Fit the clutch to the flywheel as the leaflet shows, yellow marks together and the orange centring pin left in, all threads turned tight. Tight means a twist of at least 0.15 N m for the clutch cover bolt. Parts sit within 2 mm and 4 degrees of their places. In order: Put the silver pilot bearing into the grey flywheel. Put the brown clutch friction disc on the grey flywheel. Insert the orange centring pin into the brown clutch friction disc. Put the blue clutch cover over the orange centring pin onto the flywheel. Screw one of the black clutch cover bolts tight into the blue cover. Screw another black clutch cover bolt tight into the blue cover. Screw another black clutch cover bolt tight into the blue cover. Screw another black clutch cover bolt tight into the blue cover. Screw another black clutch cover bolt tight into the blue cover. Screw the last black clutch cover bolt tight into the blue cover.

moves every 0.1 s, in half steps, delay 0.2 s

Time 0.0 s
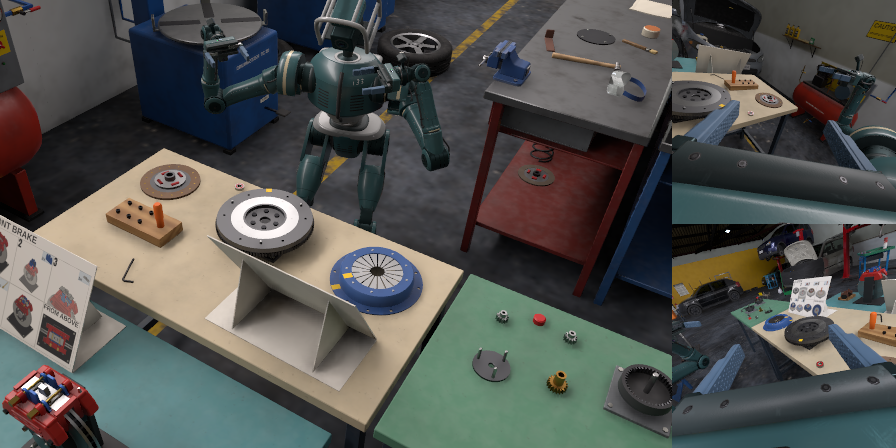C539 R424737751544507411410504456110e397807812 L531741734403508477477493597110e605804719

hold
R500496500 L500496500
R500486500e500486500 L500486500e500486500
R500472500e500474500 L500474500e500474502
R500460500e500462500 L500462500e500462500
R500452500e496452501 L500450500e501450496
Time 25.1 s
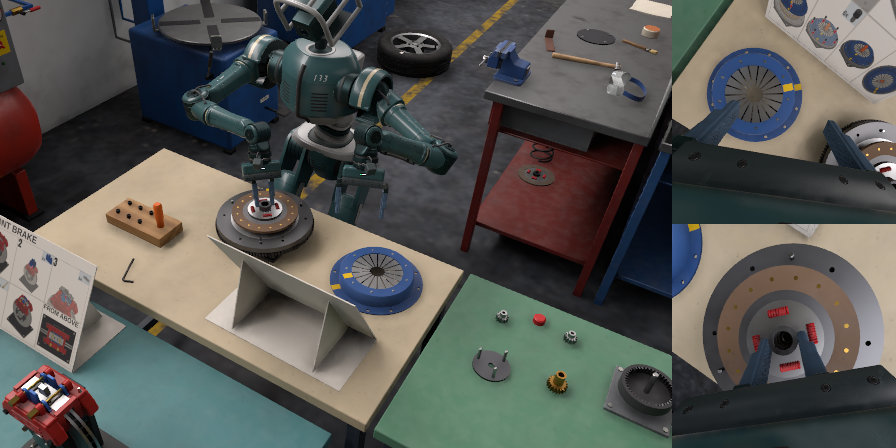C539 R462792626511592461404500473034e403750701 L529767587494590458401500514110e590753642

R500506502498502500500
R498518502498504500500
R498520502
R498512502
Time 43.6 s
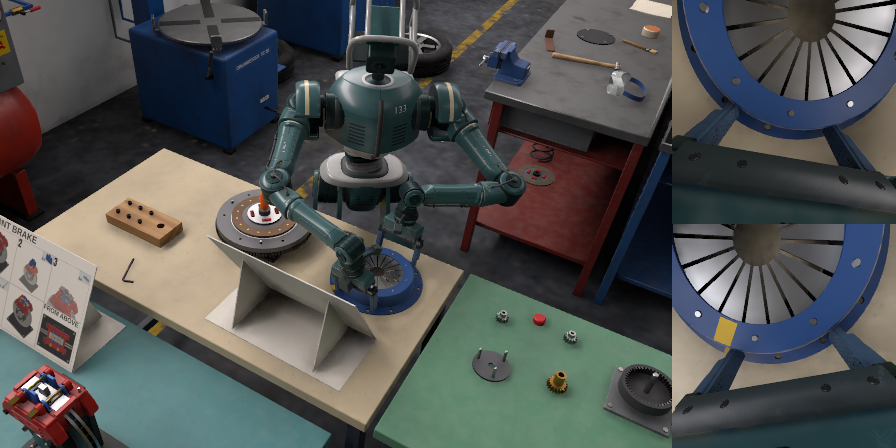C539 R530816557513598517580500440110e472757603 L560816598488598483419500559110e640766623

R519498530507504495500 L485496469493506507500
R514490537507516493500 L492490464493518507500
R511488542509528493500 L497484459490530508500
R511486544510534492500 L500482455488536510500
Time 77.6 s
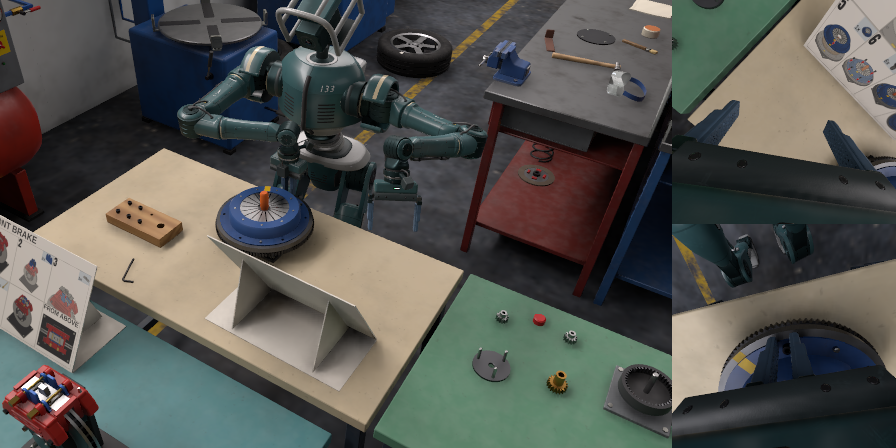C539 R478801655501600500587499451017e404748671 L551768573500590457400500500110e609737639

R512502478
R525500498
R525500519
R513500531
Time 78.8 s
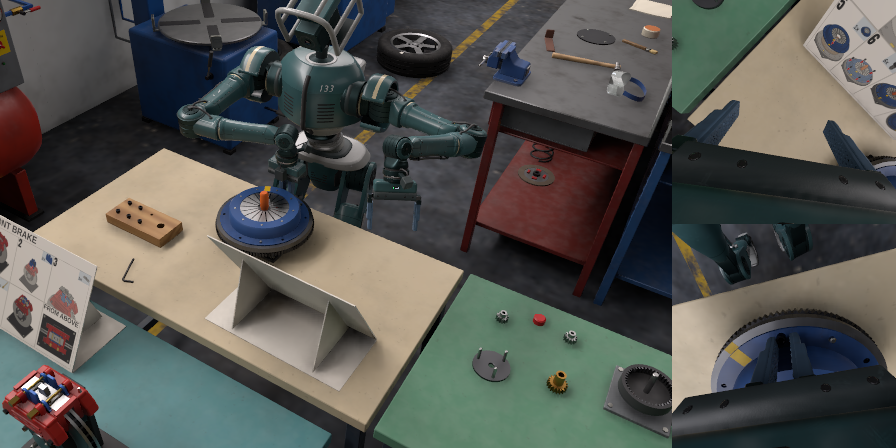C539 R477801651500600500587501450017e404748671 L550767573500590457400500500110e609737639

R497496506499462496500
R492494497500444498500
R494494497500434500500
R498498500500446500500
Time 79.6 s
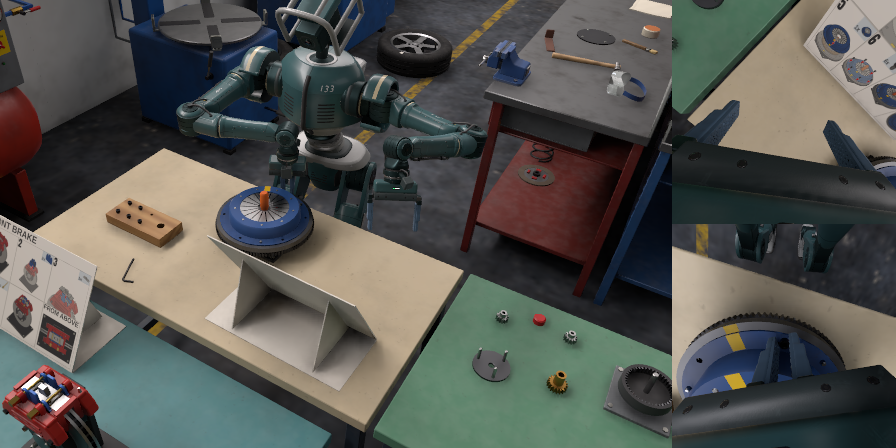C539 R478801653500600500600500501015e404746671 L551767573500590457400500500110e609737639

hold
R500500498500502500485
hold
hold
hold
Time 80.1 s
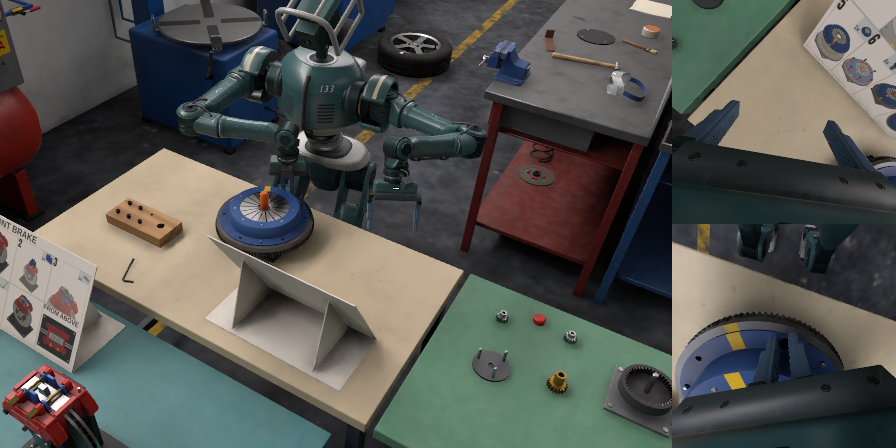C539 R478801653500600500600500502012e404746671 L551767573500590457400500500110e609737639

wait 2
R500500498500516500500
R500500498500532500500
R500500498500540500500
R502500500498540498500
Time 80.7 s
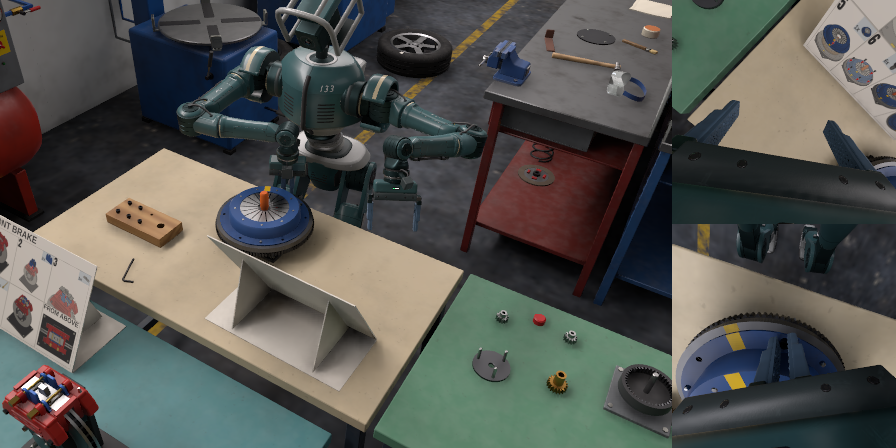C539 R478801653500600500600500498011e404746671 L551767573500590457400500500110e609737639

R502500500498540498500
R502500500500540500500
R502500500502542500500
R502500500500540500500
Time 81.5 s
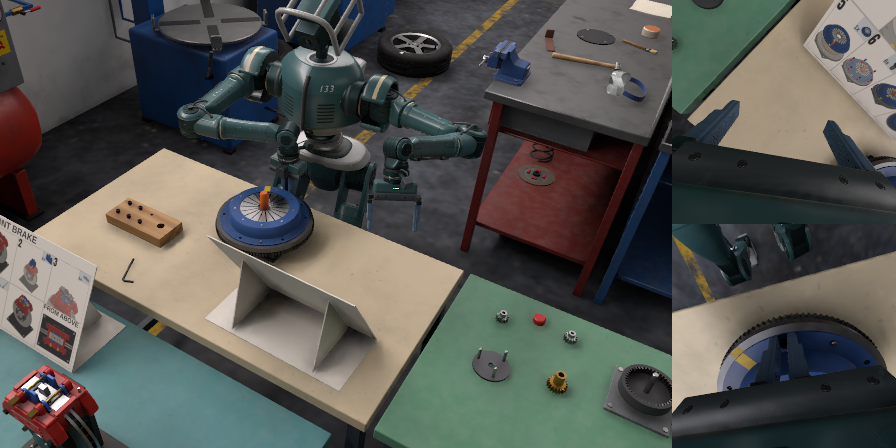C539 R478801653500600500588500453011e404747671 L551767573500590457400500500110e609737639

hold
R500500500500498500515
hold
hold
hold
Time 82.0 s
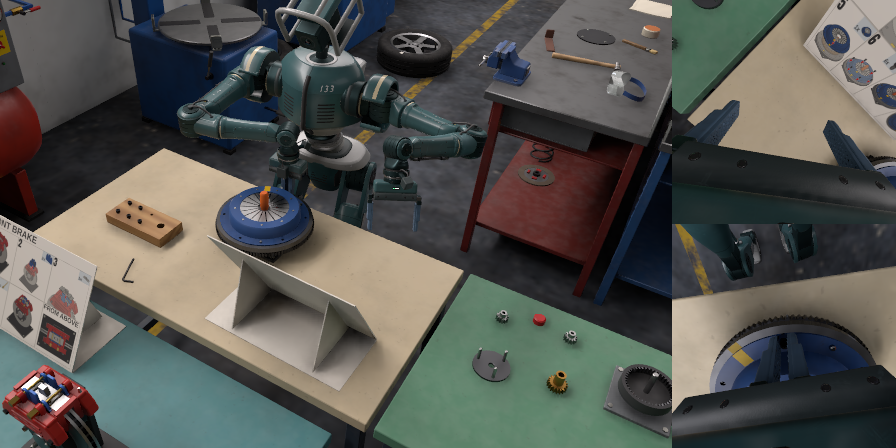C539 R478801653500600500591500459011e404747671 L551767573500590457400500500110e609737639

hold
hold
R500492500
R498464500
R492436497500504500500
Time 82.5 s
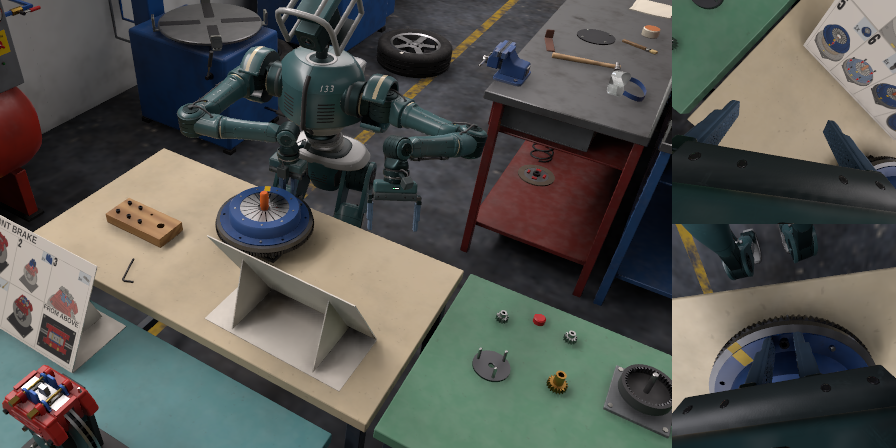C539 R478801653500600500591500459025e404747671 L551767573500590457400500500110e609737639

R465430490500512500500
R434442482500522500500
R409466474500530500500
R400488470500534500500
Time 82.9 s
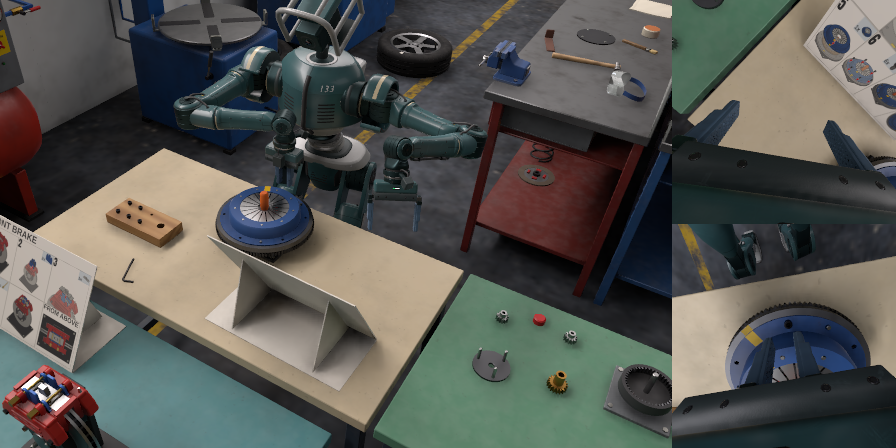C539 R473789652500600500589500454025e402741671 L551768573500590457400500500110e609737639

R396500470500536500500
R392502469500538500500
R392502469500538500500
R394500467500536500500
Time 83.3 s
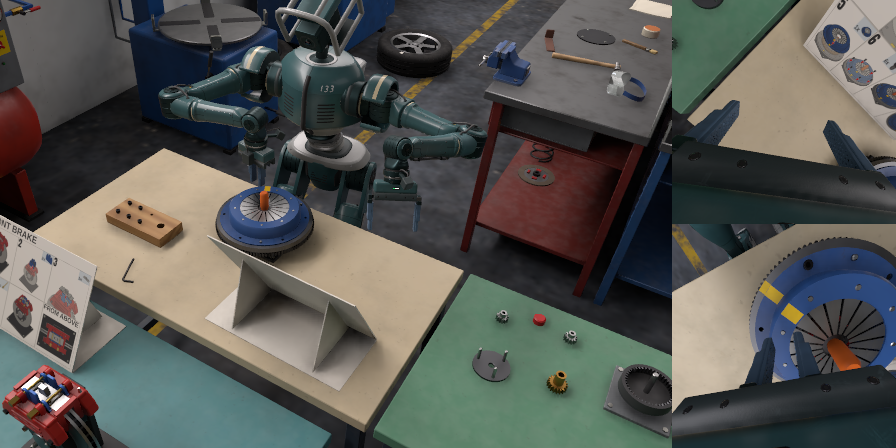C539 R452786645500600500574500433025e389740683 L551767573500590457400500500110e609737639

R394500467500536502500
R392500469500536502500
R394500469500536500500
R396500470500536500500
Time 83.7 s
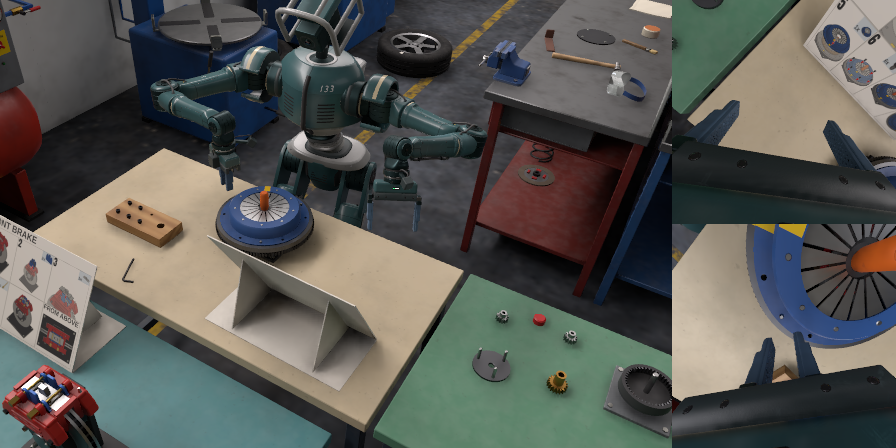C539 R429786638500600500554500416025e380740694 L551767573500590457400500500110e609737639

R394500469500538502500
R394500469500536502500
R392500469500536500500
R392500469500536500500
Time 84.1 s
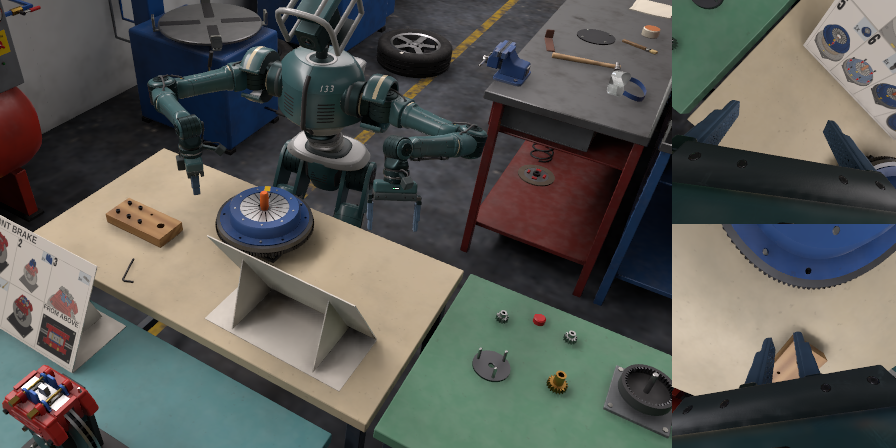C539 R407786632500600500529500404025e376740701 L551767573500590457400500500110e609737639

R396500470500536502500
R398502468500536502500
R398516468498536502500
R409534472498530502500
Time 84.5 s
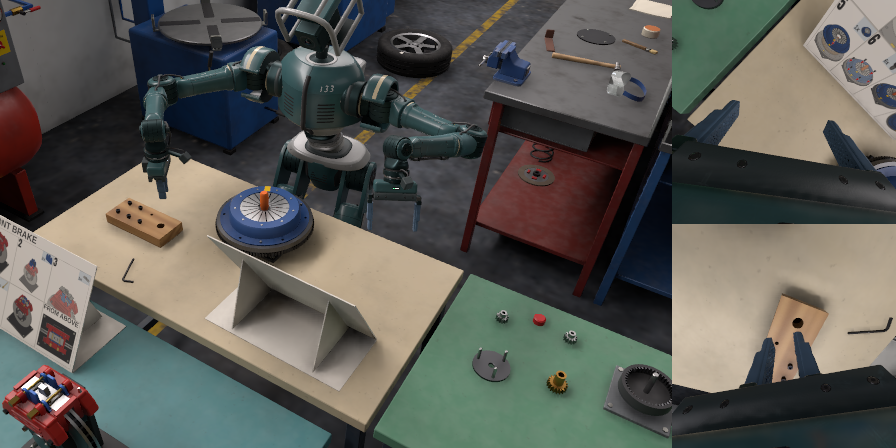C539 R384786626501600500503500400025e376740701 L551767573500590457400500500110e609737639

R442564482500520500500
R477582490
R497576495500502502500
R500552498
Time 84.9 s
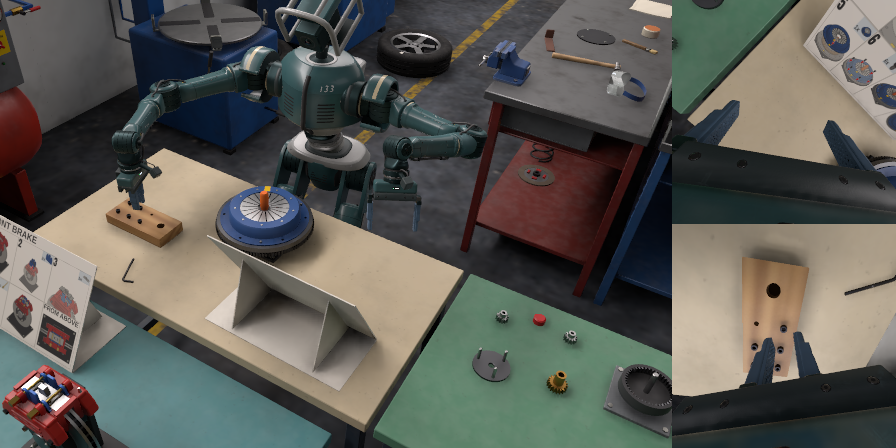C539 R369795621501600500484501401025e379742696 L551767573500590457400500500110e609737639

R500524500
hold
hold
hold
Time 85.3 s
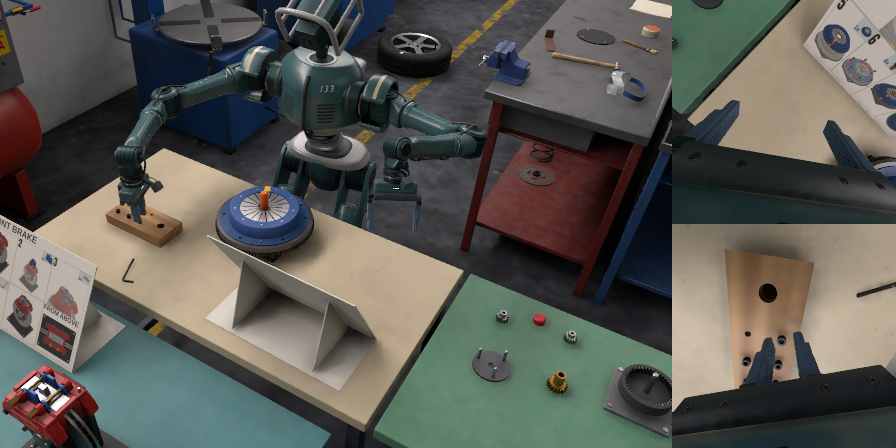C539 R368805621500600500484500401025e380747695 L551767573500590457400500500110e609737639

hold
R500500500
hold
R498500502
hold
R500500500
hold
R500504500
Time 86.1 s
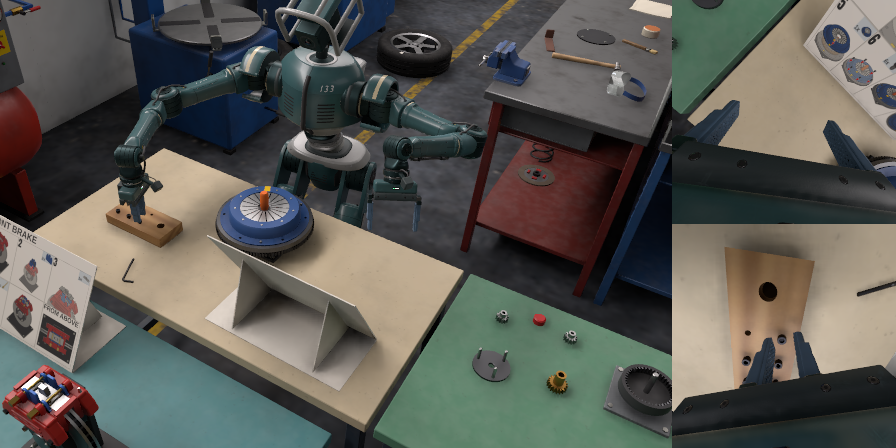C539 R368804621500600500484500401025e379747696 L551767573500590457400500500110e609737639

R499514504
R499524508
R499524506
R500518502
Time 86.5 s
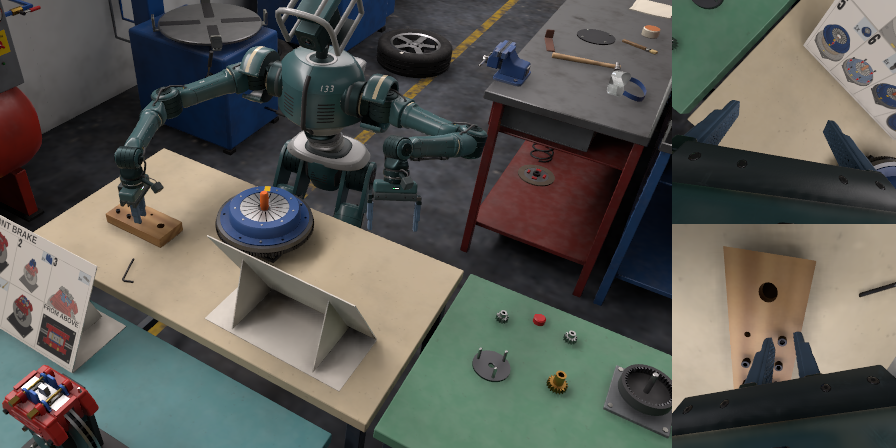C539 R368806621500600500484500401025e379747696 L551767573500590457400500500110e609737639

R500510500
hold
R500500500500502500500
hold
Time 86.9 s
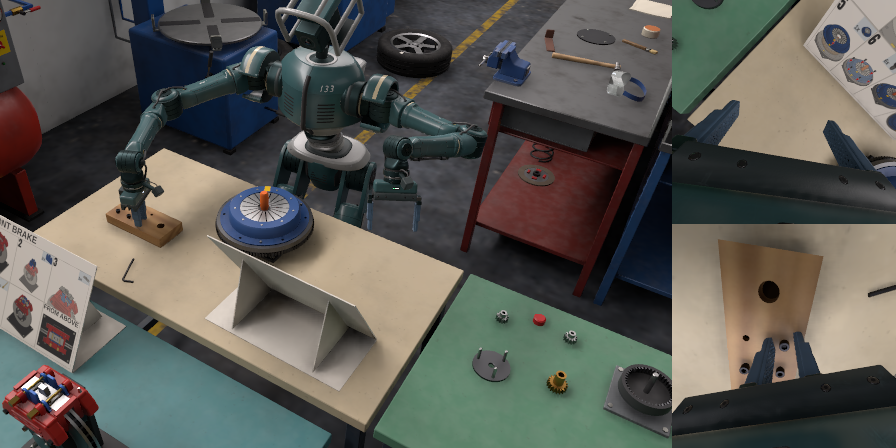C539 R368810622500600500484500401025e379749697 L551767573500590457400500500110e609737639

R500500500500500500500
R500500500500500500474
hold
hold
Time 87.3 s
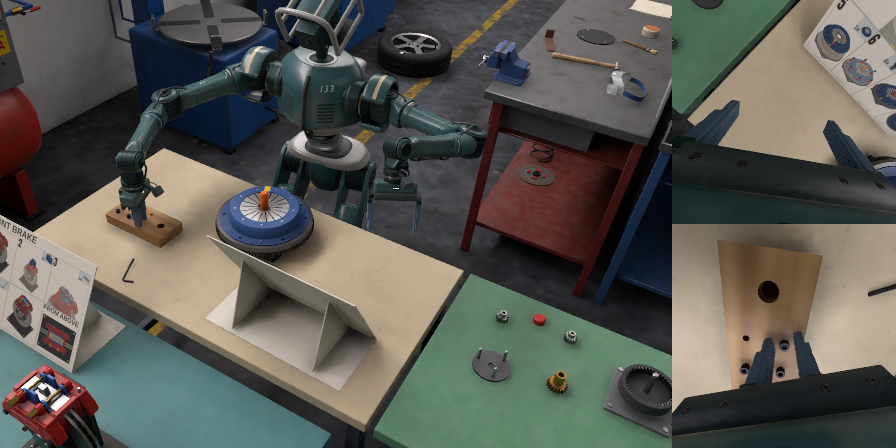C539 R368810622500600500484500401025e379749697 L551767573500590457400500500110e609737639

hold
hold
hold
R500468500
R502434498
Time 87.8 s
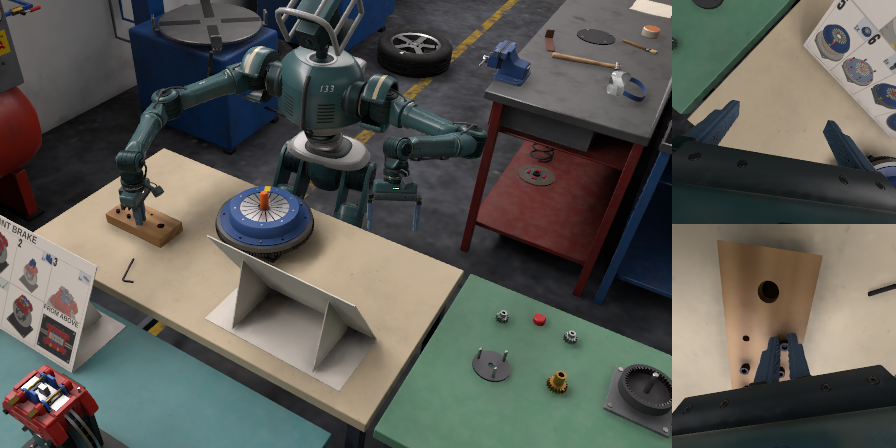C539 R368810622500600500483500401011e379749697 L551767573500590457400500500110e609737639

R515412495500506500500
R532418491500514500500
R552444483500524500500
R569476477500532500500
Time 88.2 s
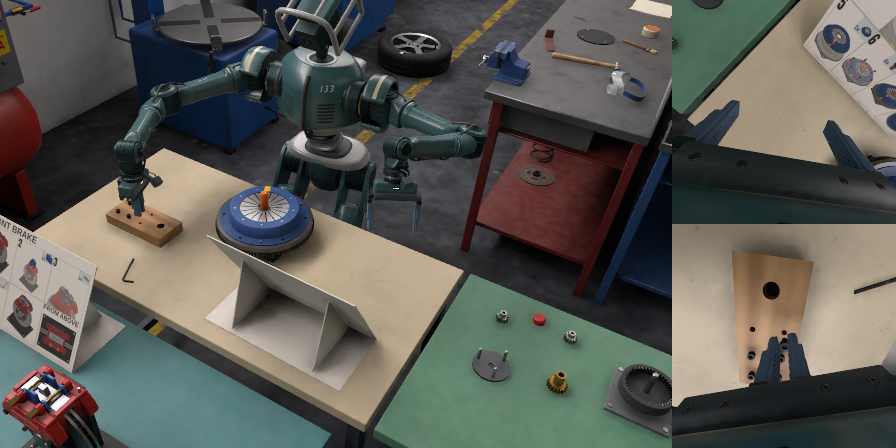C539 R369798621500600500482500402011e379744697 L551767573500590457400500500110e609737639

R578496473500536498500e515490474
R578500473500538498500e519494473 Le500500500
R578500473500538500500
R579500475500538500500
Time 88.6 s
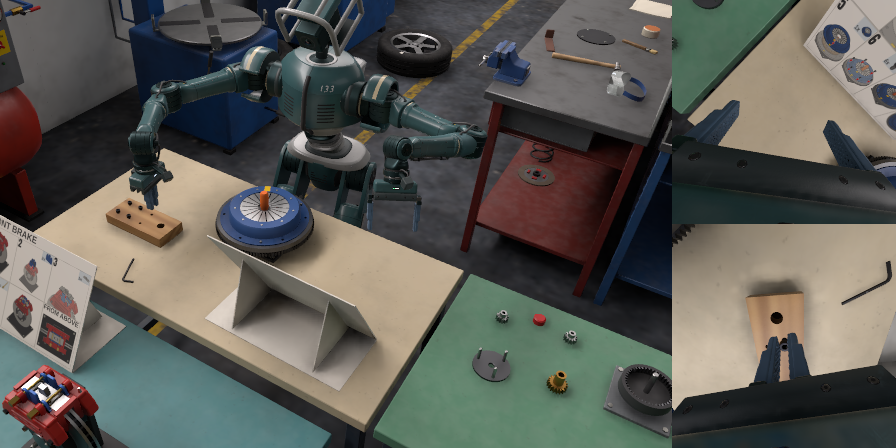C539 R382791617500600500461500408011e381741693 L551768573500590457400500500110e609738639

R577502475500538500500
R578500473500538498500
R577500475500538498500
R577500475500538500500
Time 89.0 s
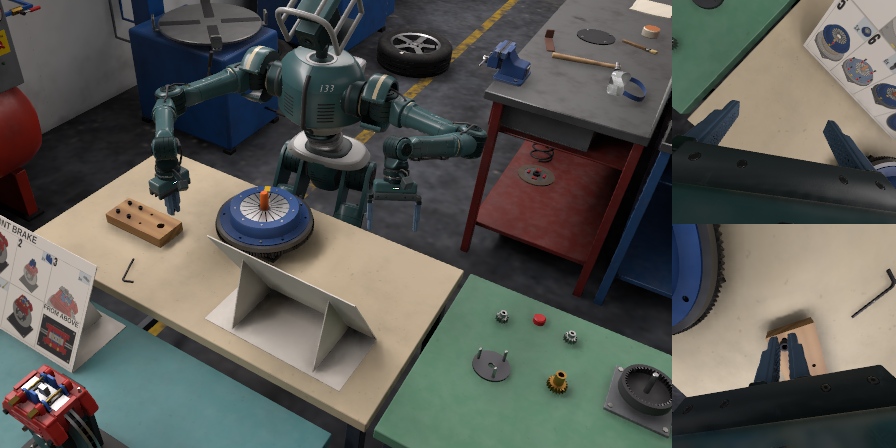C539 R399791612500600500437500422011e386741686 L551767573500590457400500500110e609737639

R580500473500538500500
R578500473500538500500
R578500473500536500500
R577500475500536500500
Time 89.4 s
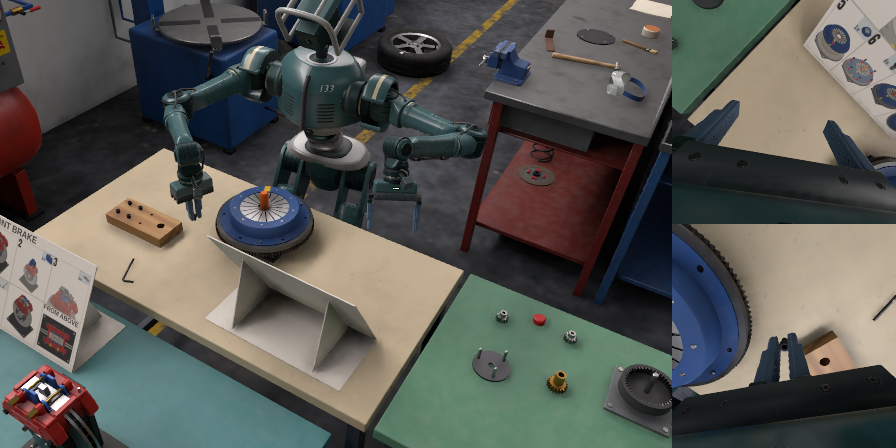C539 R415791606500600500418500442011e393741679 L551767573500590457400500500110e609737639

R577500475498538500500
R575500475498538500500
R575504475500536500500
R569510476500532500500
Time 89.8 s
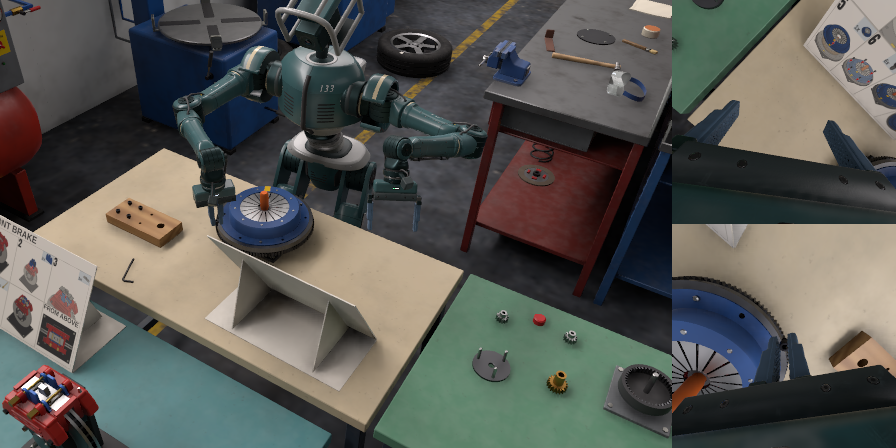C539 R432791601500600500406500466011e403741671 L551767573500590457400500500110e609737639

R547522484500522500500
R526530492500512500500
R509522497
R502508498498502500500
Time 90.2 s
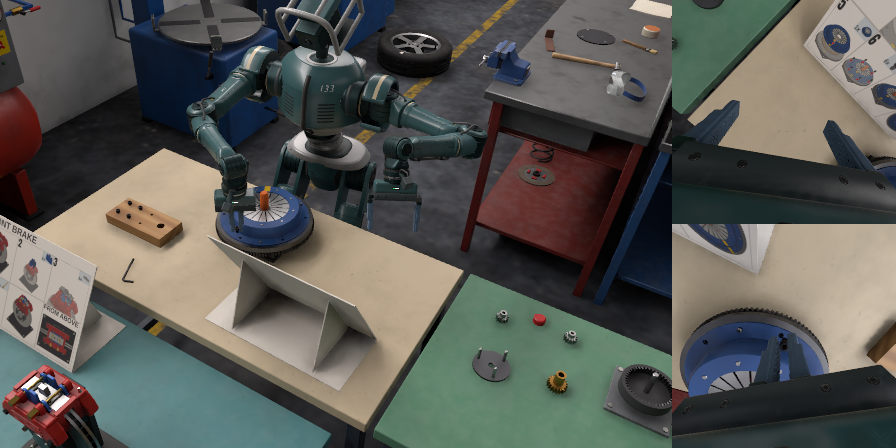C539 R446793596500600500401500488011e413742665 L551768572500590457400500500110e609737639

hold
hold
R499504508502500498500
R498510514
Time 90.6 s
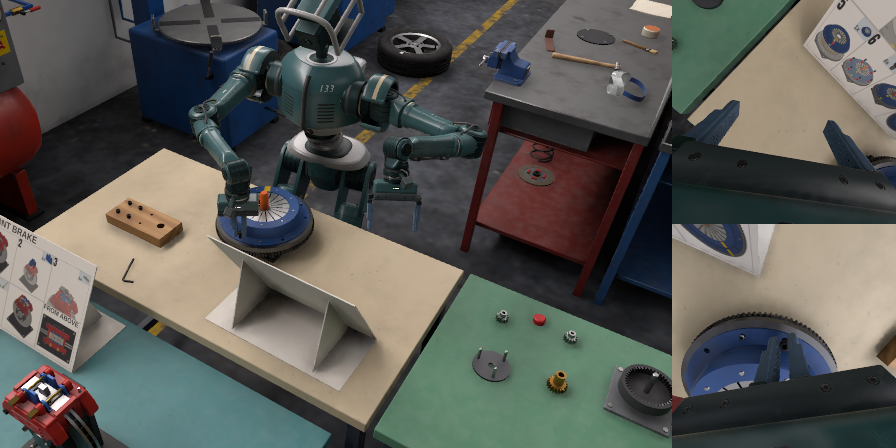C539 R447796596500600499400500491011e414744665 L551767573500590457400500500110e609737639

R498514512
R499514504
R500514500
R500512500500504500500
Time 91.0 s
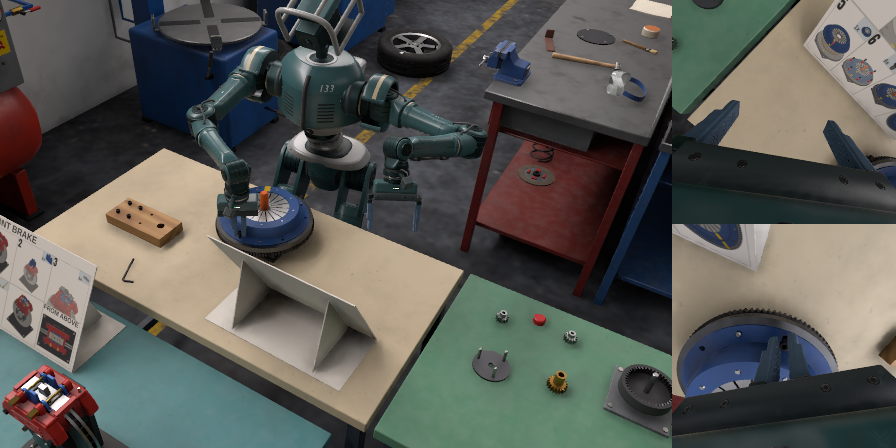C539 R446798598500600500400500491011e412745666 L551767573500590457400500500110e609737639

R498506500500520500500
R498502500500540500500
R498502500500552500500
R498502500500556500500
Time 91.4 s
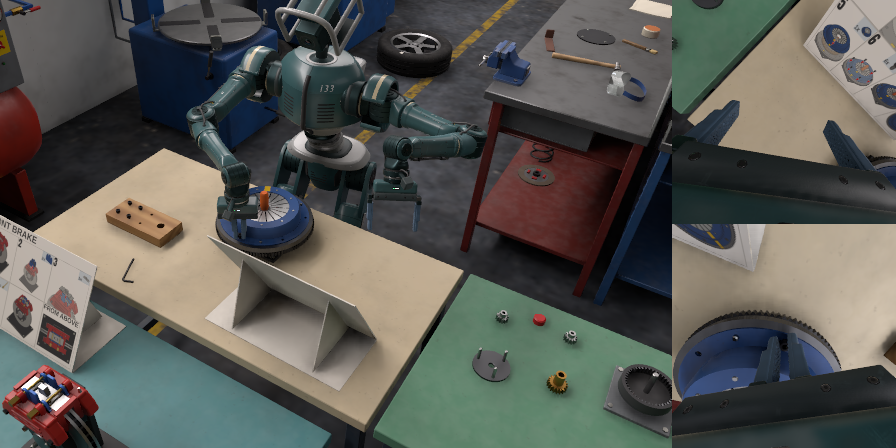C539 R446800598500600500400500496011e412746666 L551767573500590457400500500110e609737639

R498502500502558500500
R496502501502556500500
R498502500500536500500
R498502500
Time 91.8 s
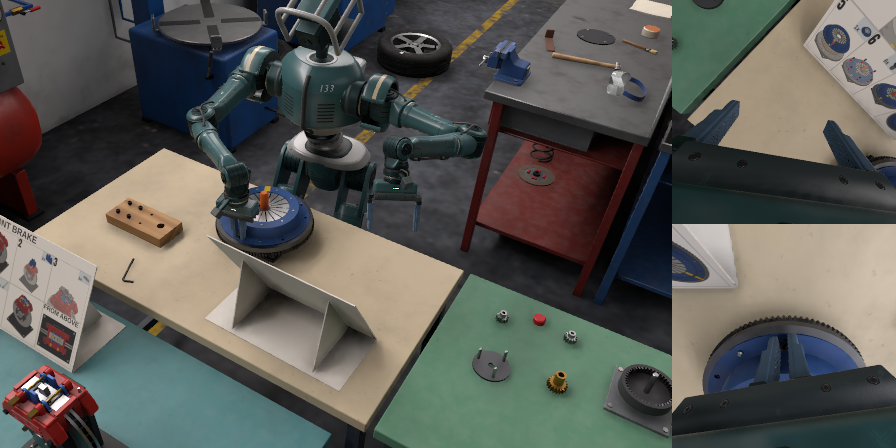C539 R446800598500600501406500535011e412746666 L551767573500590457400500500110e609737639

hold
hold
R504500490500500500510
R509498483500500500503
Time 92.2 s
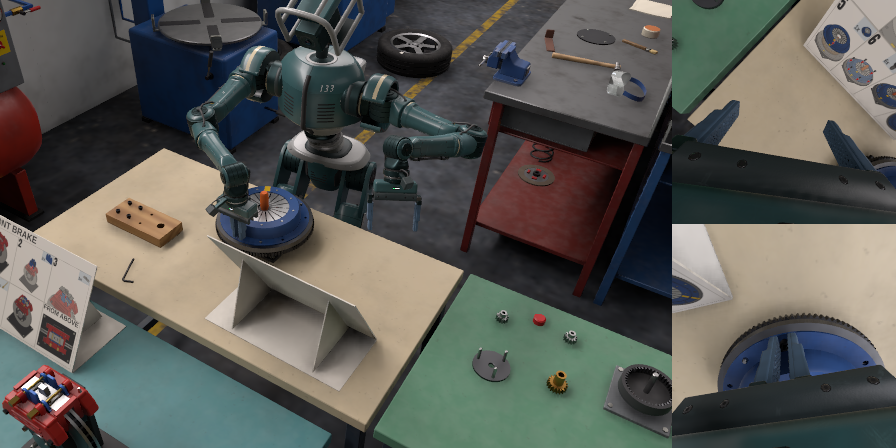C539 R446800598500600501413500550011e412746666 L551767573500590457400500500110e609737639

R518498499
R523498522
R513498531
R490498523
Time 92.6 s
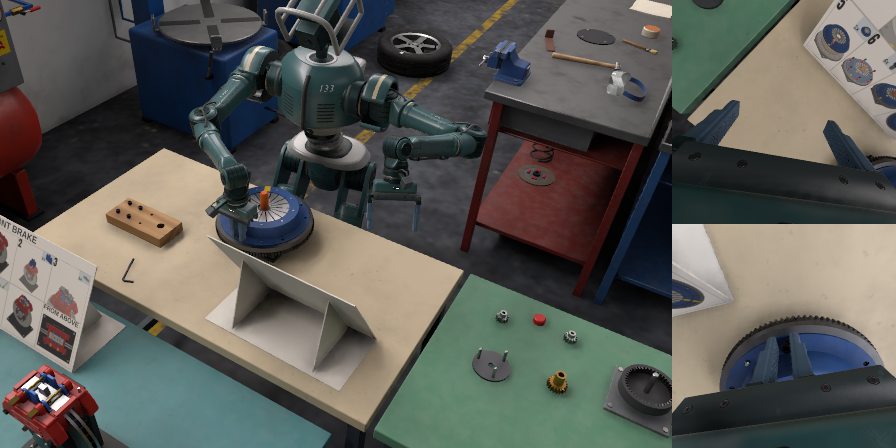C539 R446800597499600501414499550016e414746665 L550767573500590457400500500110e609737639

R476500500
R473500481
R487500471
R508502477
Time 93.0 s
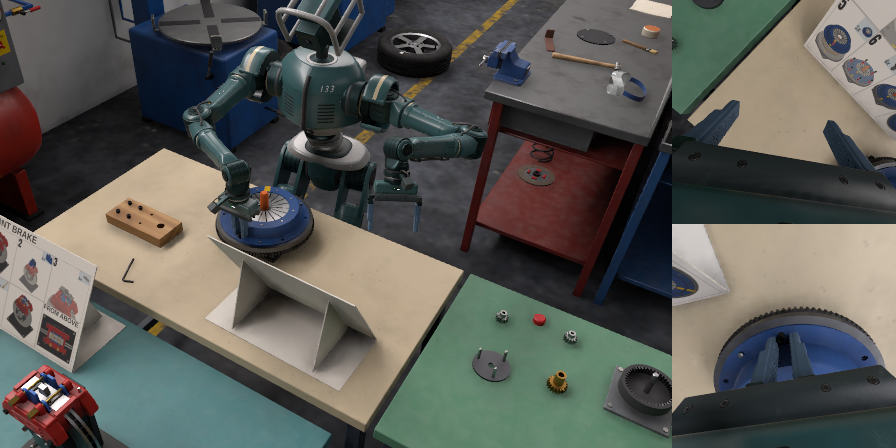C539 R446800600501600500413501549016e410747667 L551768572500591458400500500110e609737639

R526500502
R528498527
R513498533
R490498523
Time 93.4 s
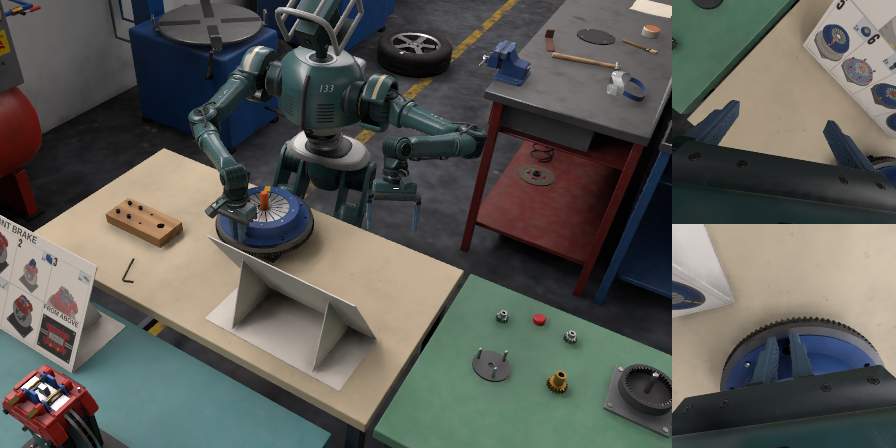C539 R446800597500600501414499550016e414746665 L550767572500590457400500500110e609737639

R476500500
R473500481
R487500471
R508502475
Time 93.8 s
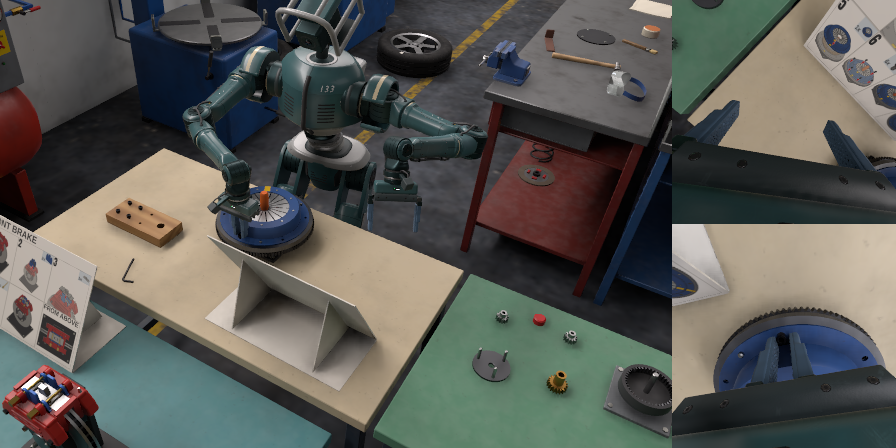C539 R446800600501600500413501549016e410747667 L551768572500591458400500500110e609737639

R526502504
R530498528
R513498533
R490498523
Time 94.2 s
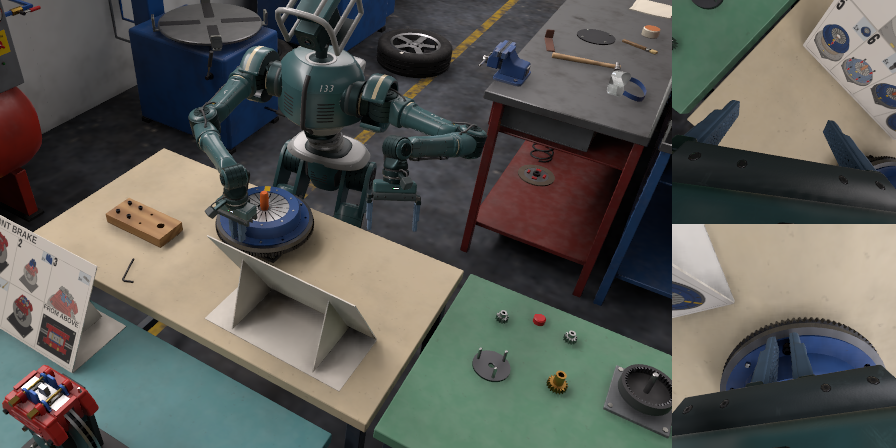C539 R446800597500600501414499550016e414746665 L550767572500590457400500500110e609737639

R476500500
R473500481
R487502471
R508502477
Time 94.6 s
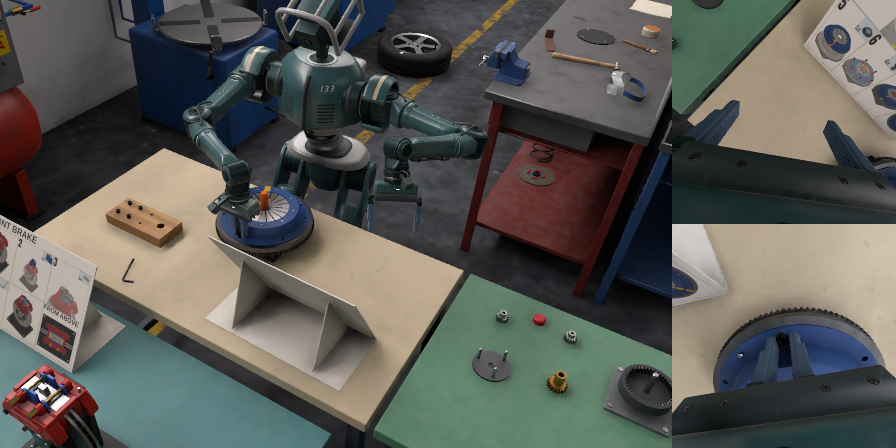C539 R446800600501600500413501549016e410747667 L551768572500591458400500500110e609737639

R526502504
R528498527
R513498533
R490498523
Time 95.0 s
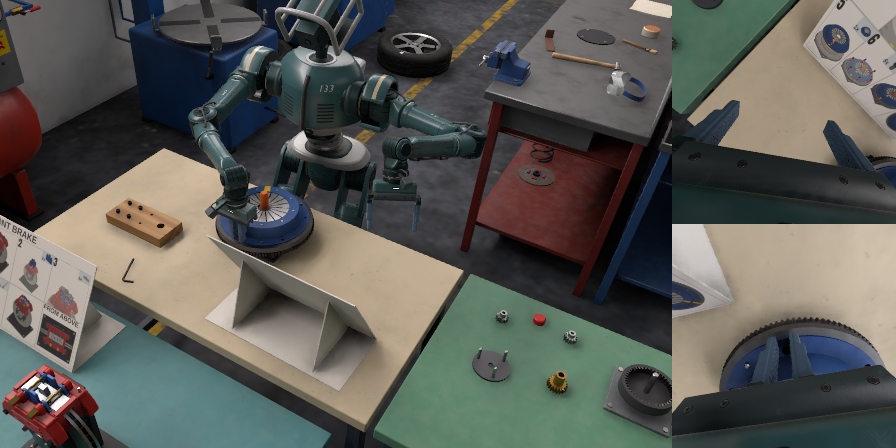C539 R446801597500600501414499550016e414746665 L550767572500590457400500500110e609737639

R476500500
R473500483
R485500483
R501500494
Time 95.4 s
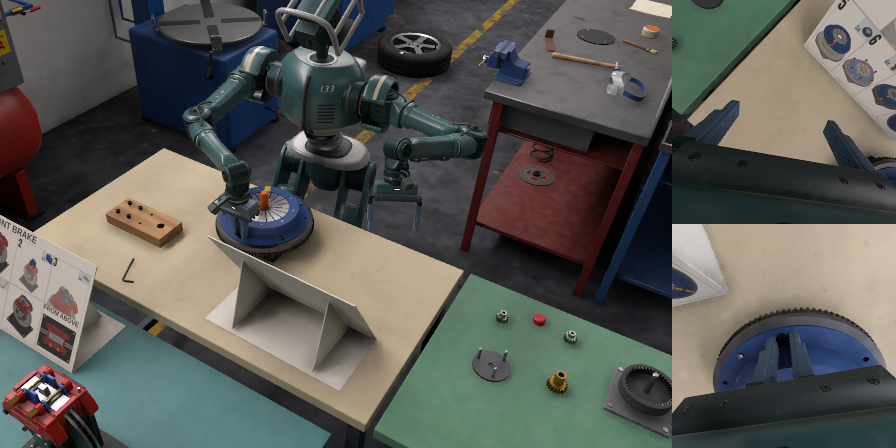C539 R446801600501600500413501549016e410747667 L551768572500591458400500500110e609737639

R508500503
hold
hold
hold
